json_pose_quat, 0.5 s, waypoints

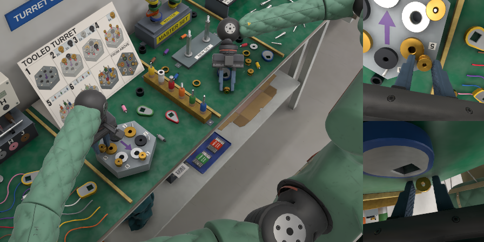R 590 -158 15, -56 53 -64, -69 -72 0, 30. L 646 350 82, 0 0 -100, -6 100 0, 29. Base. Camera -23 643 1198, 42 -40 -82, -67 -74 2
{"right": {"position": [0.590, -0.158, 0.015], "rotation": [0.158, -0.841, 0.336, 0.394], "gripper": 0.030}, "left": {"position": [0.646, 0.350, 0.082], "rotation": [0.001, 0.029, -1.000, 0.000], "gripper": 0.029}, "base": [0.000, 0.000, 0.000]}

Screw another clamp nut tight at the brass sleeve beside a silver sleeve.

{"right": {"position": [0.590, -0.157, 0.015]}, "left": {"position": [0.644, 0.351, 0.083], "rotation": [0.000, 0.554, -0.832, 0.000]}}
